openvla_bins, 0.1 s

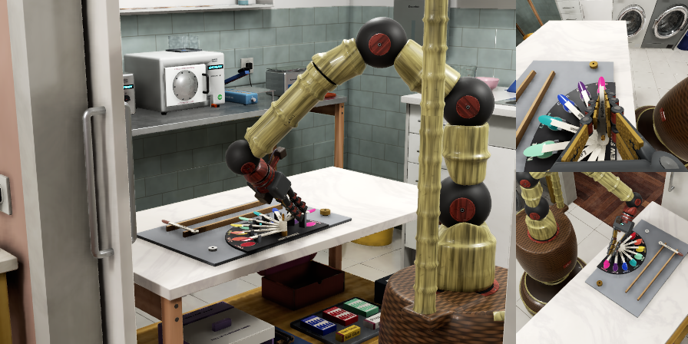R 101 101 2031, 49 49 72, 77 15 -62, 10. Camera 648, -1 -97 -24

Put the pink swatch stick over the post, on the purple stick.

128 128 128 127 128 127 48
